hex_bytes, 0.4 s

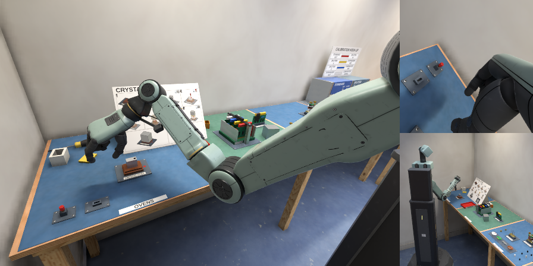R -291 363 497, -33 93 15, -75 -16 -64, 31, tips 19 21 149, 20 91 150, 8 52 89, -13 48 79. Base. Camera 483, 3 46 89, 100 -6 0

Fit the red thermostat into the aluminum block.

98EC488D17C08115B0BA5800800800800800800800800800800800800800800800
